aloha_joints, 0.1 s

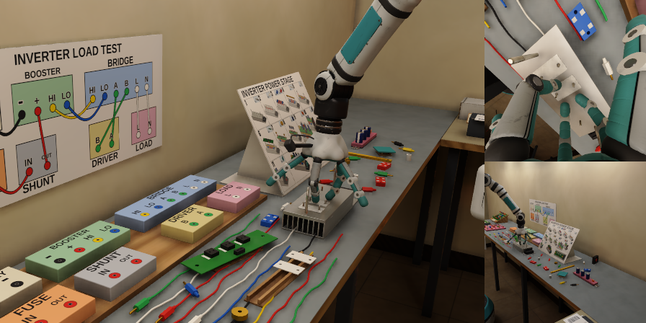R joints 6 48 96 8 38 59, 609 -35 66, -2 9 -100, 32 -94 -9, 35, tips 0 -24 146, 112 -37 129, 16 21 147, -16 21 147, -113 -37 129. Torso joints 744. Base. Camera -124 954 523, 68 -67 -30, -69 -72 5
[0.105, 0.830, 1.682, 0.142, 0.667, 1.027, 0.22, 0.000, -0.024, 0.146, 0.112, -0.037, 0.129, 0.016, 0.021, 0.147, -0.016, 0.021, 0.147, -0.113, -0.037, 0.129, 0.744, 0.000, 0.000, 0.000]

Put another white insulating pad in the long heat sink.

[0.084, 0.804, 1.672, 0.139, 0.701, 1.055, 0.24, 0.000, -0.025, 0.146, 0.112, -0.037, 0.130, 0.017, 0.022, 0.147, -0.016, 0.022, 0.147, -0.113, -0.037, 0.129, 0.744, 0.000, 0.000, 0.000]
